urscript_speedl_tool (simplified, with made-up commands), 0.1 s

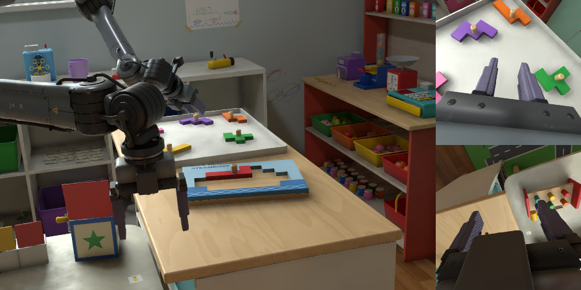R -132 427 895, 3 100 4, -99 3 -14, 94. L -90 430 1695, 43 65 63, 83 0 -56, 36. Base. Camera 522, -2 31 95, 100 5 0

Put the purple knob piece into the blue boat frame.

right: speedl(in_tool([0.000, 0.000, 0.000, 0.00, 0.00, 0.00]), a=5)
right: rq_move(0)
left: speedl(in_tool([0.074, -0.167, 0.131, 0.25, 0.12, -0.18]), a=5)
left: rq_move(159)
set_base([0.000, 0.000, 0.00])
